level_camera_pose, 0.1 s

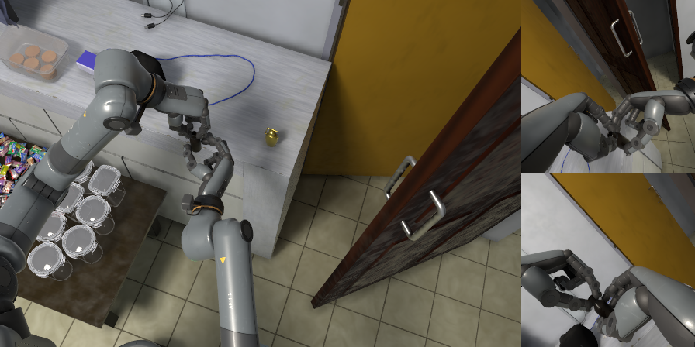R -97 879 487, -57 15 81, 82 0 58, 25, tips 17 25 123, 25 66 125, 6 66 124, -13 40 67. L -104 842 497, 5 100 -5, -96 3 -27, 0, tips 16 -35 123, 24 -57 124, 6 -45 64, -14 -43 57. Camera 1904, 4 90 43, 100 -4 0
R476720372443515581582500558025t500500500i500500500m500500500r500500500 L474710374505600495404503473000t500500500i500500500m500500500r500500500

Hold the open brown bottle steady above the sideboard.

R476720372443515581582500558018t500503500i500495500m500495500r500500499 Lt503490497i499510496
